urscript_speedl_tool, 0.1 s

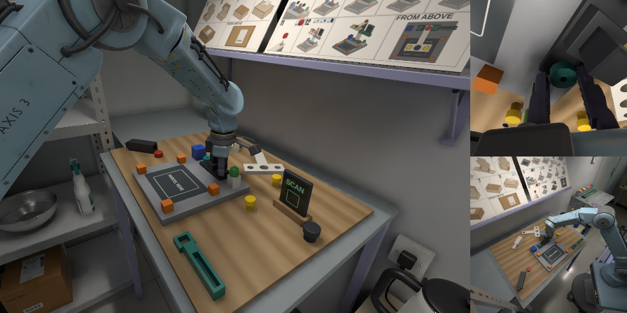R -22 328 569, 0 100 0, 18 0 98, 29. Camera 392, 2 44 90, 100 -5 0

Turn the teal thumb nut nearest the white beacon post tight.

speedl(in_tool([0.023, 0.006, 0.002, 0.01, -0.03, 2.02]), a=5)
rq_move(169)
